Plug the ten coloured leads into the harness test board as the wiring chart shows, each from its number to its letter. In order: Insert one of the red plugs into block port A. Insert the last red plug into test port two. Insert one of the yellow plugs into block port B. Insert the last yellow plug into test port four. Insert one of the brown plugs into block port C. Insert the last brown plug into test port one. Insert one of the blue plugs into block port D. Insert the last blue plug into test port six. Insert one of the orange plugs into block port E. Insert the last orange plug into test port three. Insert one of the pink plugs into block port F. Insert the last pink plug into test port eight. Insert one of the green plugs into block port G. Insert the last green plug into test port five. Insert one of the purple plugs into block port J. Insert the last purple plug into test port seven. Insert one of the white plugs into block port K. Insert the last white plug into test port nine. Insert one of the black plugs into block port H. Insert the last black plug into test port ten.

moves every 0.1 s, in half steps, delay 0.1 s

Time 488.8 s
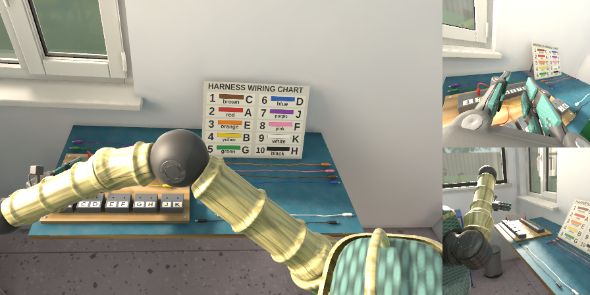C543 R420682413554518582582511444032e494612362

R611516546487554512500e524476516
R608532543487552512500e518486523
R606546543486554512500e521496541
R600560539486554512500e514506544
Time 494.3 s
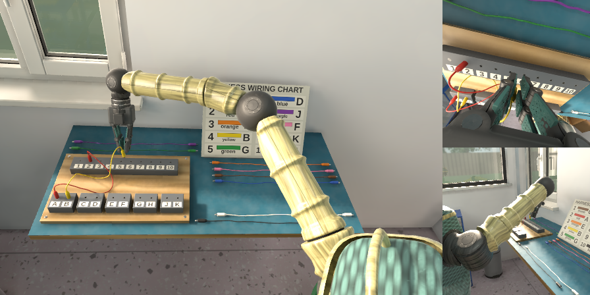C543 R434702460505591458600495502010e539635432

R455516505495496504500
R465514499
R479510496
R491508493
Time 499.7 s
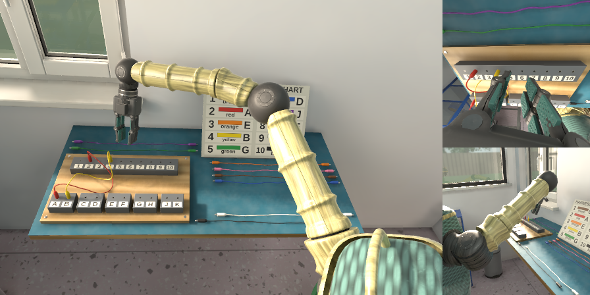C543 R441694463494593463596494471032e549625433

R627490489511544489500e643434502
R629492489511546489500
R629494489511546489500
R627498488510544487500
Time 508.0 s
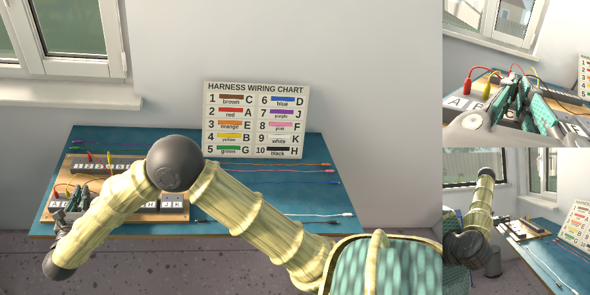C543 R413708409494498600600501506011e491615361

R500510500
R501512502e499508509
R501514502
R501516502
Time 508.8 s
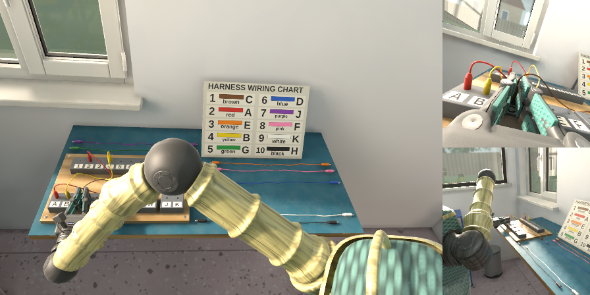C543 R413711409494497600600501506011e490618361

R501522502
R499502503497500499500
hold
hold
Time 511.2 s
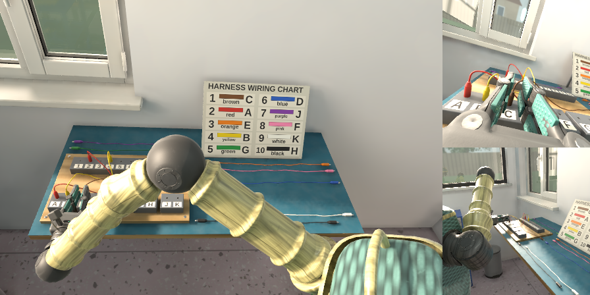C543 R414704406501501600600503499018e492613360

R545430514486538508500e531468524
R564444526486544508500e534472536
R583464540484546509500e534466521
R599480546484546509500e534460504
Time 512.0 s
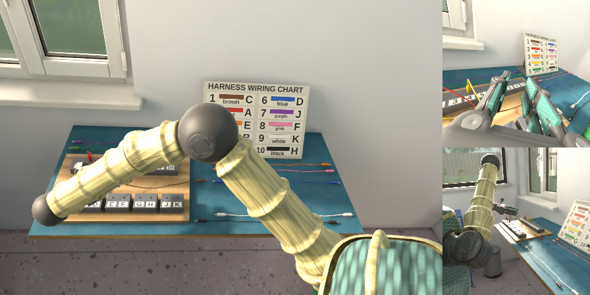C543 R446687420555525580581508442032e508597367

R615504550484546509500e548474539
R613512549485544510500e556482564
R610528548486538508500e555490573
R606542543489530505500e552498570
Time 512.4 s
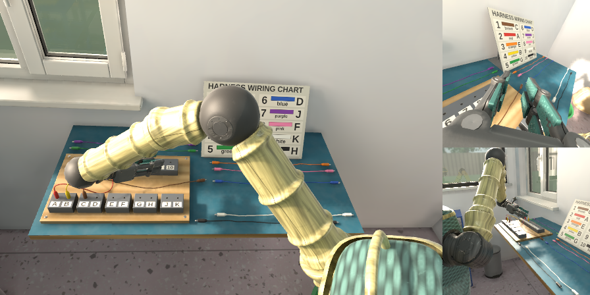C543 R467688429573536558561505421032e518591375

R601556541493522503500e545504564
R593566538495514504500e535510555
R580570532e523514547
R566566525498504501500e514518540
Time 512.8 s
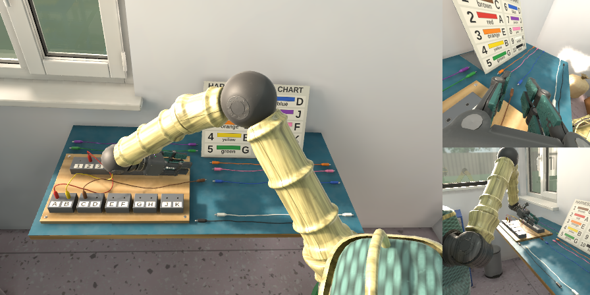C543 R492700440581544539543501410032e527592388

R550556517e508518529
R535544512e505516522
R519528505
R508516503
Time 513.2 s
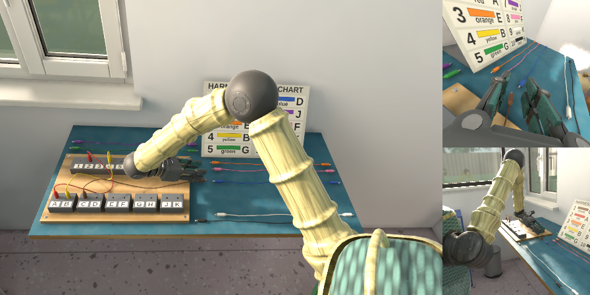C543 R503713445582544537541500409032e529595395

hold
R500502500
hold
hold
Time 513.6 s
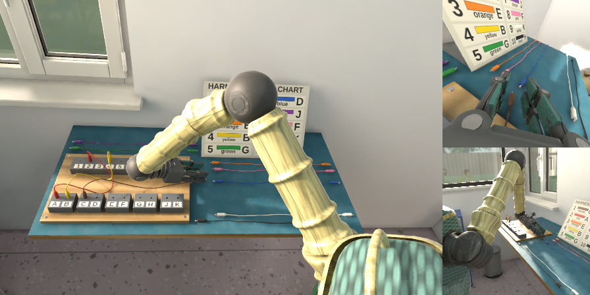C543 R504715445582544537541500409032e529596396

R500500500499500503486
R502506499497500508500
R504510498494498513500
R502510499494498513500
R502510499496500510500
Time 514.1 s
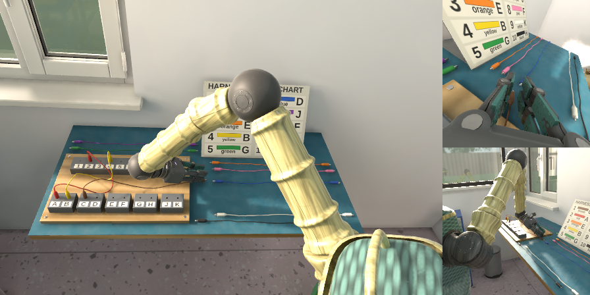C543 R505716445579549536542500409018e532595398

R500510500497500508500
R502512499496500506500
R502512499497500508500
R500510500
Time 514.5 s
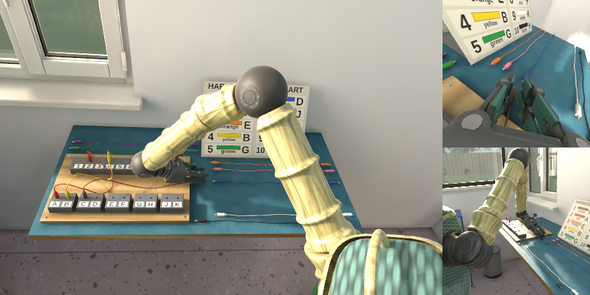C543 R505719445576555535542500409018e535595400

R500510500
R500510500
hold
hold
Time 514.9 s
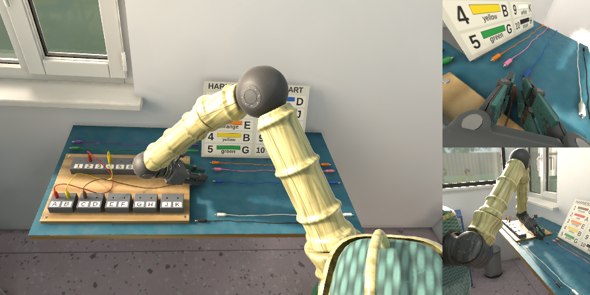C543 R505721445575557535542500409018e535596401

hold
R499498498500500500482
hold
hold
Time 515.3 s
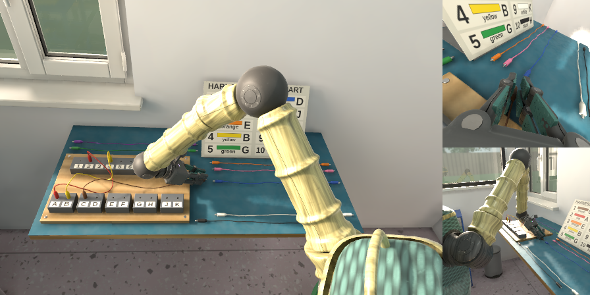C543 R505721445575557535542500409011e535595401

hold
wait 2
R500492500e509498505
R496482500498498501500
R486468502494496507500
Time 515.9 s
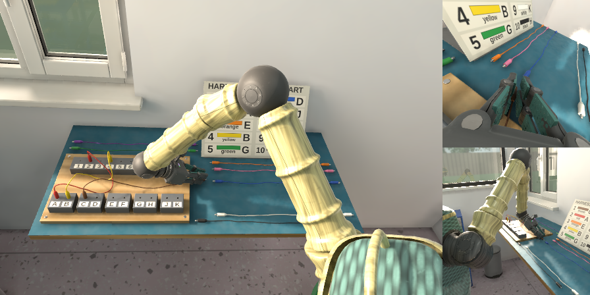C543 R505720445574557535542500409011e536595401

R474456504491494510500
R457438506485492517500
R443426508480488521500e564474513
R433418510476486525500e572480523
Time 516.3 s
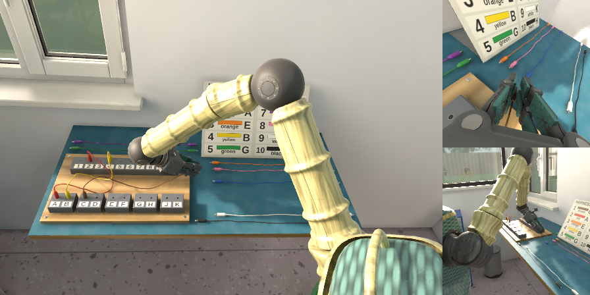C543 R498709446567567533547496412011e543590401

R424414514471484529500e570488528
R418414516470482532500e562498531
R416416517470482534500e550508534
R414428517470482534500e535520538
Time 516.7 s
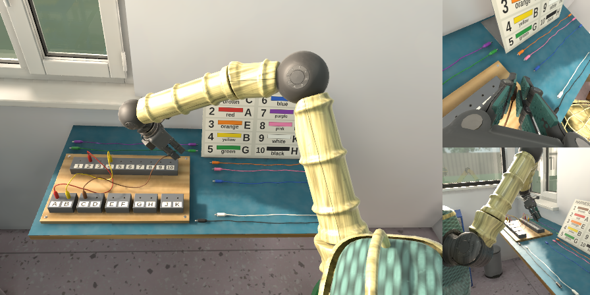C543 R481691449546585523560489420011e557588407

R408442518470482532500e517532541
R402458518470482532500e498544544
R398474520470482532500e484554545
R392486522469482534500e470564544
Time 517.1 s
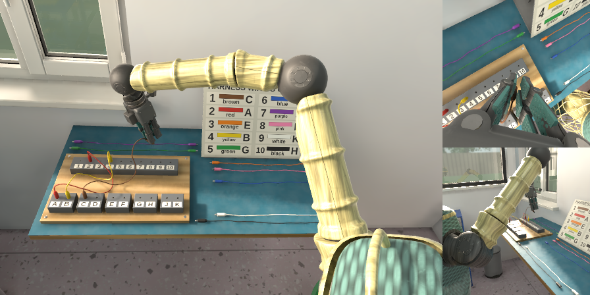C543 R460679453523597507572488432011e561594415

R388498522469482534500e456572541
R383506521470484534500e443578536
R383508519473484530500e431584528
R382508518476486527500
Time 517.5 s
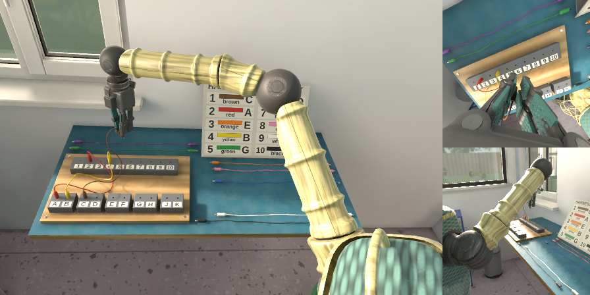C543 R436678457501599486583491444011e551609423

R382512518478488526500
R388522515483490522500
R401536512487492516500
R417556508490494513500
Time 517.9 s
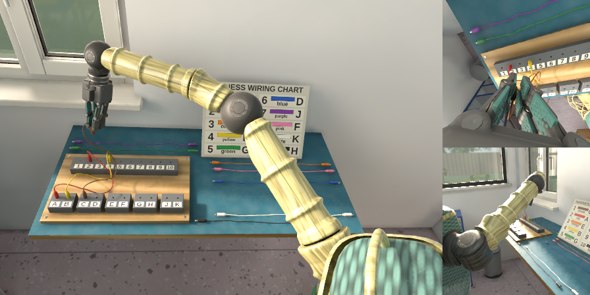C543 R412680461487595470588498453011e530628423

R434574503493498509500
R458586498
R475584493499500503500
R486570486
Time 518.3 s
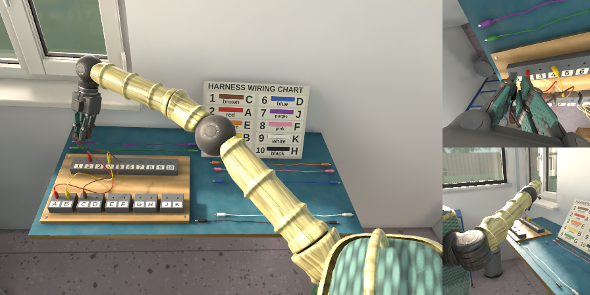C543 R400695461483592466589500455011e514646419

R494554485
R498532486
R500514489500500500500
hold
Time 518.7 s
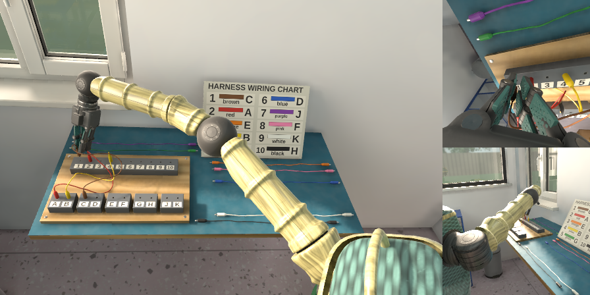C543 R399705459482592465589500455011e515649421

hold
hold
R499502498
R499506498498500501500
R499510498496502500500
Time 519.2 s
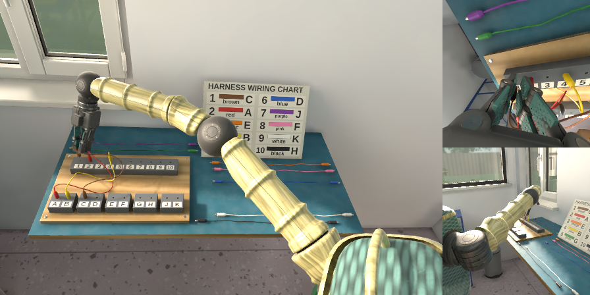C543 R399706458482592465589500455011e515649421

R500510500494502500500
R499510498
R501510497
R501510497
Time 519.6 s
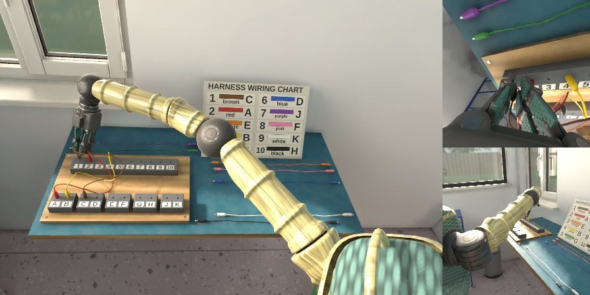C543 R399708458482591462589499455011e515651421

R500510500
R500510500
R499508498
R499510498
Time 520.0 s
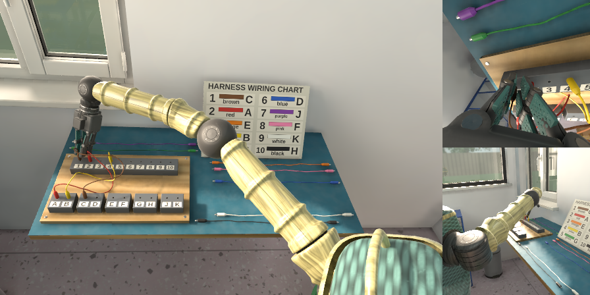C543 R399710458482591462589499455011e515652422

R499512498
R499514498
R499516498
R499518498
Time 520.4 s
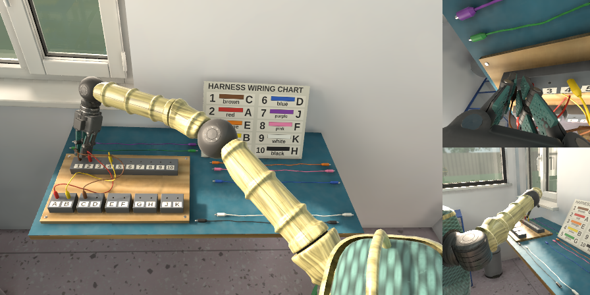C543 R399711458481591462589500454011e515652422

R499520498
R499524498
R499526498
R499522498
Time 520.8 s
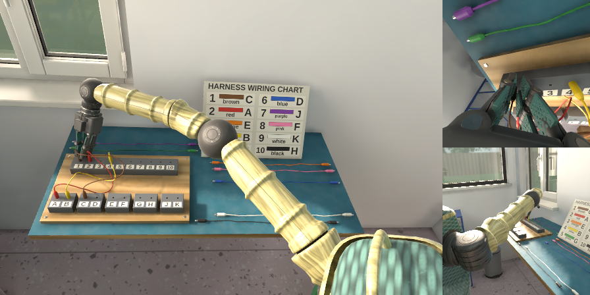C543 R399712458481590462589500454011e515653423

R499524498
R498502501500500500500
R498502501501500497500
hold
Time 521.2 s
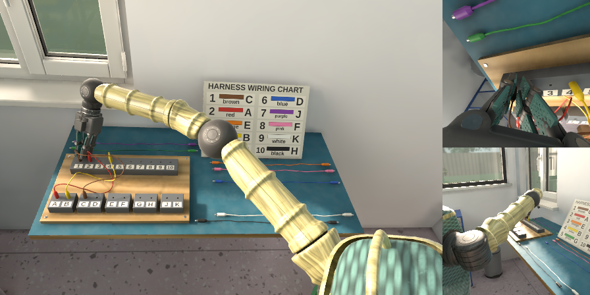C543 R399712458481590461589499454011e516653423

hold
hold
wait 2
R499502498502500499500
R499500498
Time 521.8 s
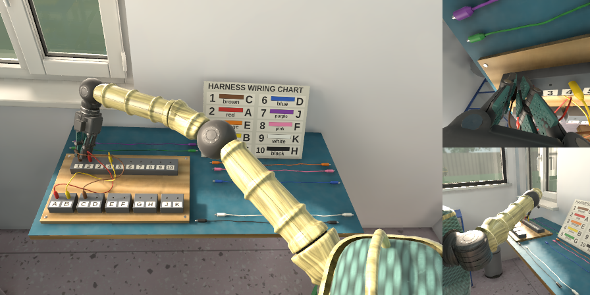C543 R399712458481590461589499454011e515653422

R500498500
R500496500
R500494500
hold
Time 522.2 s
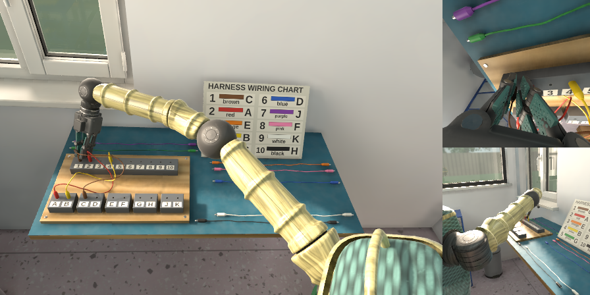C543 R399712458482591462589499454011e515652422

hold
R499498498500500500500
hold
hold
hold
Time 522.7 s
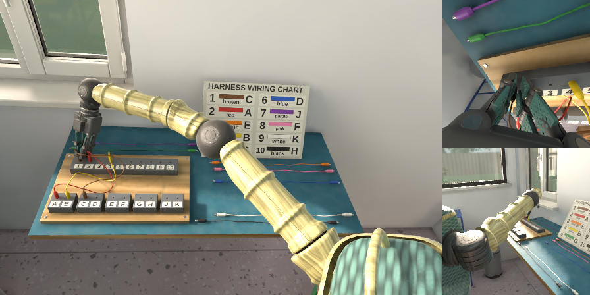C543 R399712458482591462589499455011e514652422

R499498498500500500500
hold
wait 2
R500498500500500500510
R500498500500500500507
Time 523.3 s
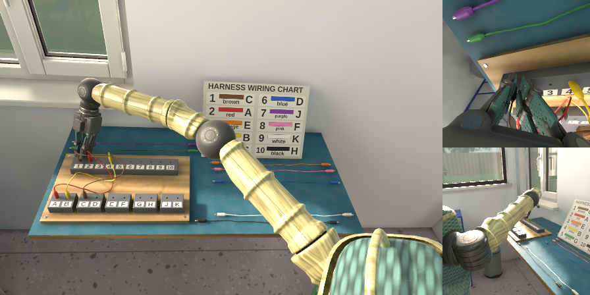C543 R399712458483591463589498455011e514652421

hold
hold
hold
R502494499
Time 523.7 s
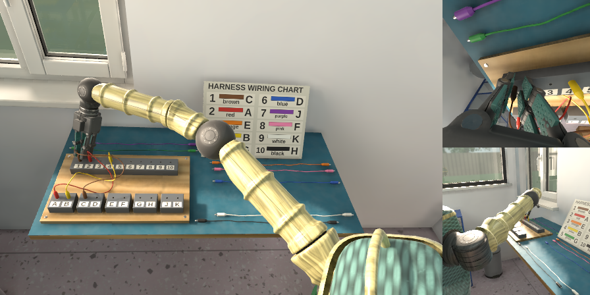C543 R399712458483591462589498455018e514652421

R503484503501502502500
R506466504501504502500
R509452505499506498500
R516434502502510495500
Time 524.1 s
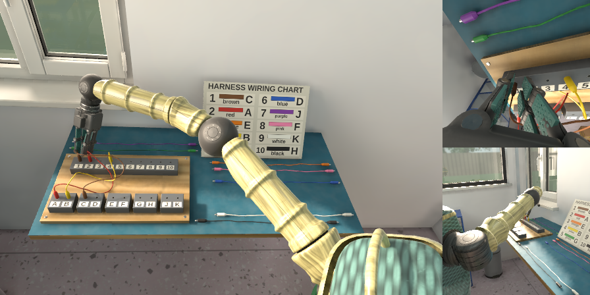C543 R400707459481591463588499453018e516650422

R526422500504514494514
R546420496504518494500
R565432495504522494500
R587450491506522493500
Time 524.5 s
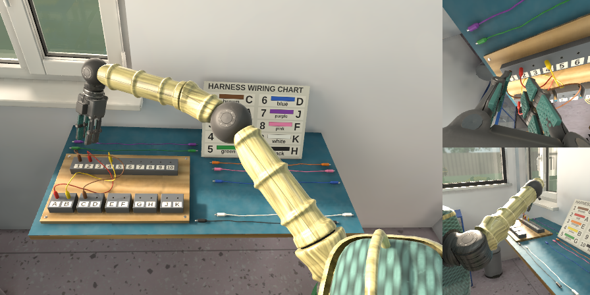C543 R407692459481593468582497442032e524637423

R606468490505524491500e627412526
R620482486505524491500e633424524
R627492488504524490500
R630494486504524490500
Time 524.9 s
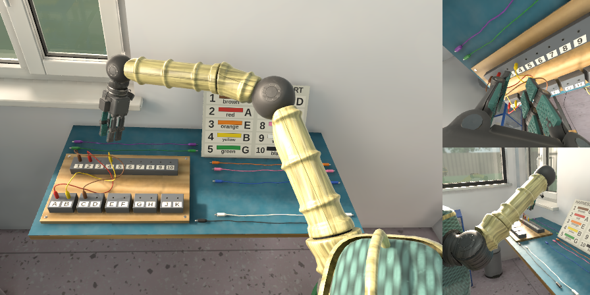C543 R430686457481595476570496428032e550618429

R630494484504524490500
R630496484504524490500
R628496487504524490500e619458491
R628498487504524490500
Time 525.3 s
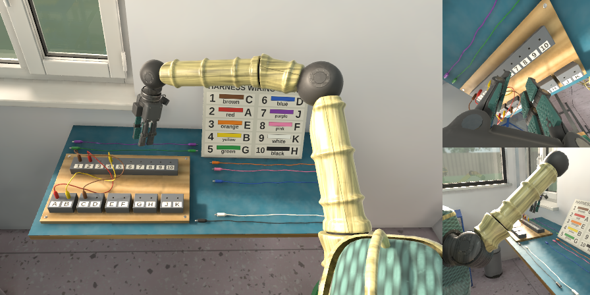C543 R459685454482597483555495416032e577604429

R626502486504524490500
R621510485504524490500
R616520488504524490500
R612538489504524490500e582484478
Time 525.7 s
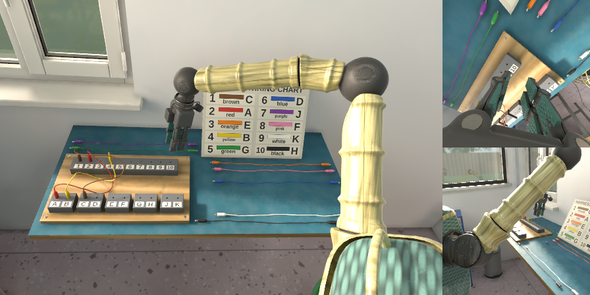C543 R485687452485598489538496408032e602597425

R608552489506524489500e571488478
R601564489506524489500
R599572488504524490500
R591574489504522490500
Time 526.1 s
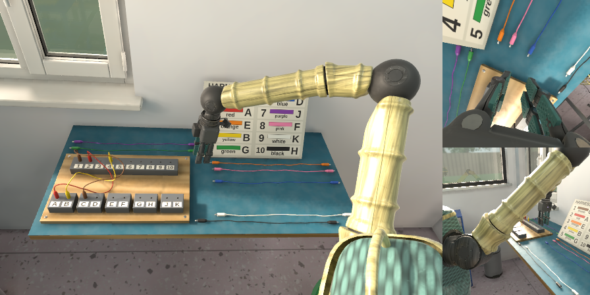C543 R508699449490599496520498402032e619594421

R580572489504520490500e520490485
R562564492503516492500
R547550494504512494500
R531536496502508495500
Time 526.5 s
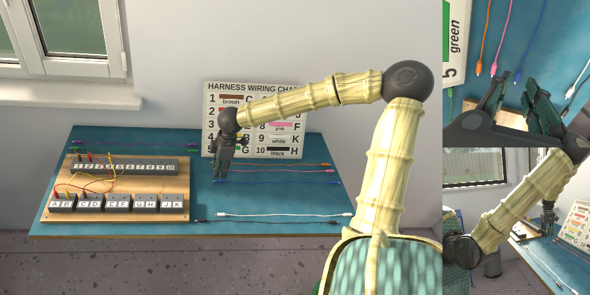C543 R523712447494600499508499400032e625593418

R514522497501504497500
R506512500
hold
hold
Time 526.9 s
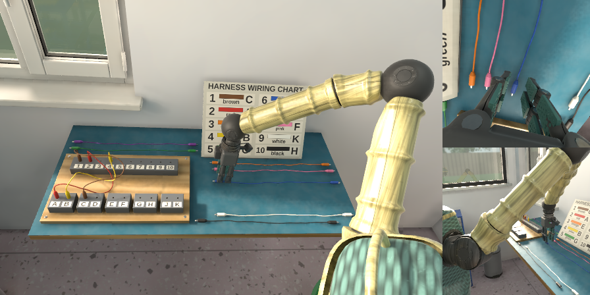C543 R528718447496600500504500400032e625592417

hold
R497506499501502497486
R497512499500502496500
R497520499500500494500
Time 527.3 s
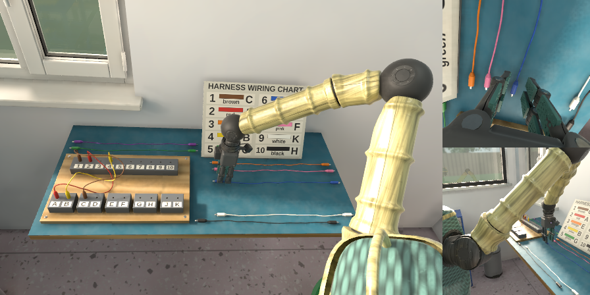C543 R528719447497600501503501400027e623592417

R498526501500500494500e477508513
R498524501e486510512
R500514500e494504507
R501506497e499500503
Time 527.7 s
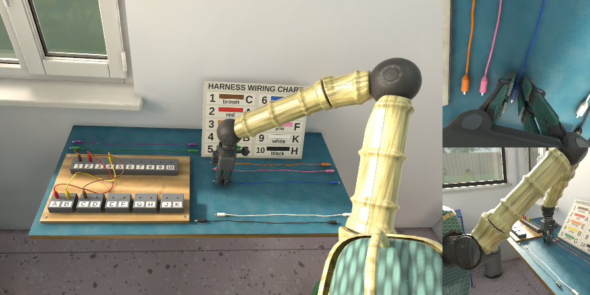C543 R527724447501600500503500400018e618593419

hold
hold
R500498500500500500482
R500498500
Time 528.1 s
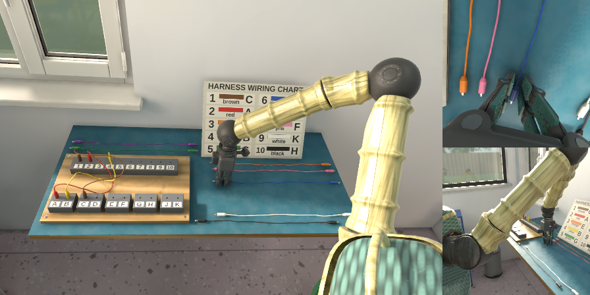C543 R527725447500600500503500400018e618593420

hold
hold
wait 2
R497492499
R494482500502498499500
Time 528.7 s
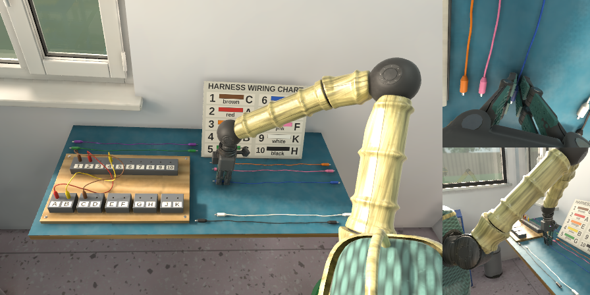C543 R527725447500600500503500400011e618593420

R483468500505496496500
R468456502510492492500
R447438502516486485500
R431426504520480481500e409452457
